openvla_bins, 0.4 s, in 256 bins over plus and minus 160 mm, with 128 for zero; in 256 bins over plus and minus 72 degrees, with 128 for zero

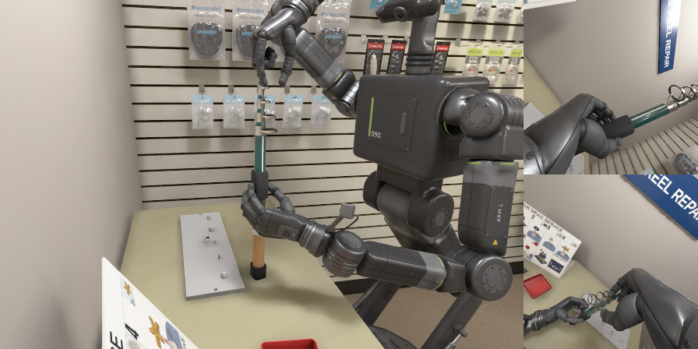R 24 -192 656, 0 97 23, -90 11 -42, 13, tips 15 27 124, 15 67 126, 7 43 74, -10 40 66, -21 39 60. L -5 32 723, -40 -64 65, 89 -11 44, 28, tips 15 -22 125, 22 -65 126, 4 -65 126, -12 -64 122, -28 -61 109. Base. Camera 1285, 2 -95 -31

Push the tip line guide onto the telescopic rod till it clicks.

125 90 122 128 128 128 36 128 128 128 129 124 127 128 128 128 128 128 128 128 128 128 127 129 128 128 128 128 34 128 128 128 128 128 128 128 128 128 128 128 128 128 128 128 128 128 128
